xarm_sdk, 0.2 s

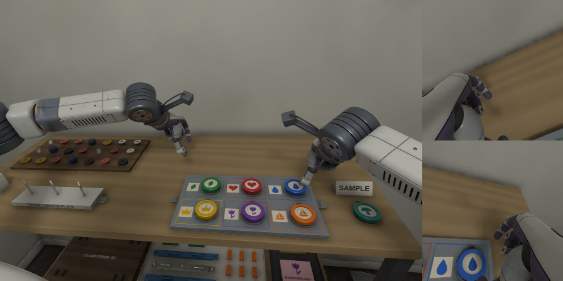R 564 -349 72, 9 25 -96, 94 -34 1, 43, tips 15 7 120, 14 88 120, 6 44 74, -9 40 65, -21 39 59. L 631 -10 93, 3 -26 -97, -99 -13 0, 43, tips 15 -7 120, 15 -87 121, 6 -43 74, -9 -40 66, -22 -39 60. Base. Camera 66 -230 458, 84 21 -51, 20 -98 -7
right.set_servo_cartesian([563.8, -349.1, 72.2, 179.7, -15.2, 70.1])
right.set_gripper_position(384)
right.move_thumb(14.8, 7.1, 119.7)
right.move_index(14.4, 87.6, 120.4)
right.move_middle(6.3, 43.5, 74.1)
right.move_ring(-9.5, 40.2, 65.4)
right.move_little(-21.3, 39.2, 59.4)
left.set_servo_cartesian([631.0, -9.8, 92.9, -179.9, -15.2, -82.6])
left.set_gripper_position(382)
left.move_thumb(14.7, -7.0, 120.0)
left.move_index(14.8, -87.0, 120.9)
left.move_middle(6.3, -43.3, 73.9)
left.move_ring(-9.5, -40.0, 66.0)
left.move_little(-21.7, -38.9, 59.8)
base.move(0.0, 0.0, 0.0)

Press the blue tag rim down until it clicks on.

right.set_servo_cartesian([564.8, -368.5, 104.2, 179.8, -15.3, 70.0])
right.set_gripper_position(391)
right.move_thumb(13.9, 6.7, 120.8)
right.move_index(14.5, 87.5, 120.5)
right.move_middle(6.3, 43.5, 73.9)
right.move_little(-21.2, 39.3, 59.6)
left.set_servo_cartesian([588.9, -3.9, 115.9, -179.9, -15.2, -76.1])
left.set_gripper_position(388)
left.move_thumb(14.7, -6.0, 120.0)
left.move_index(14.8, -86.9, 120.9)
left.move_middle(6.3, -43.5, 73.6)
left.move_ring(-9.5, -40.1, 65.4)
left.move_little(-21.6, -39.4, 59.5)
